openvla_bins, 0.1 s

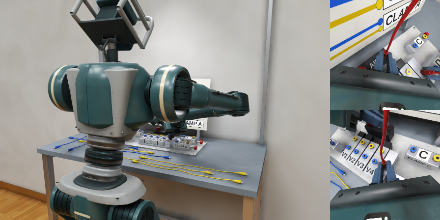R 34 139 1363, -19 54 82, 97 -4 25, 10. L 16 108 1498, 70 65 31, 26 17 -95, 10. Base. Camera 462, -1 -98 -19

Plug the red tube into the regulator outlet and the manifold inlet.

128 128 128 128 128 128 0 128 128 128 128 128 128 0 128 128 128
